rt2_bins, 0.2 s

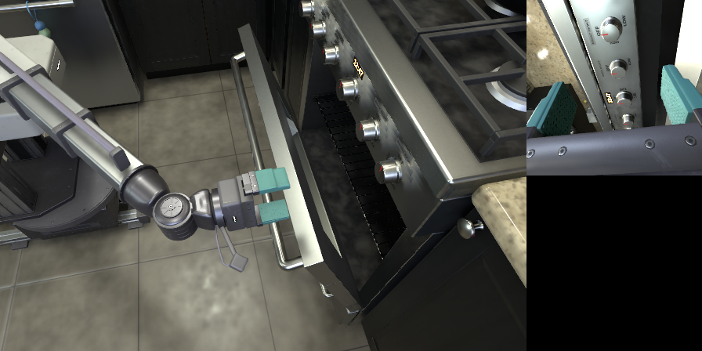R 682 -570 779, 100 1 5, 5 0 -100, 94. Base. Camera 588 -881 1304, 11 56 -82, 98 -20 0

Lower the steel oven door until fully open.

0 154 128 130 128 126 128 0 128 128 128
